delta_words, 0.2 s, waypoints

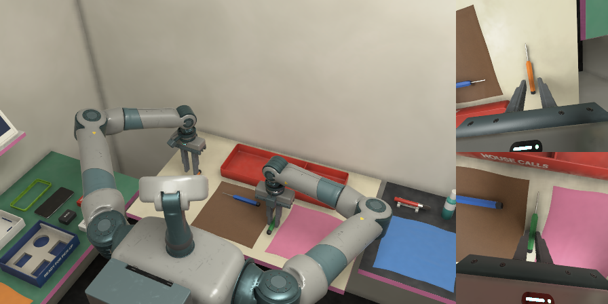R 109 1313 1149, -1 100 0, 90 1 -44, 17. L -199 1273 1398, 0 100 0, -88 0 48, 31. Base. Camera 1329, -3 65 76, 100 4 0

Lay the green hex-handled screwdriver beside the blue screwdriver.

R left 7 up 32 away 7 ccw 5 close 16 L right 0 B500500500
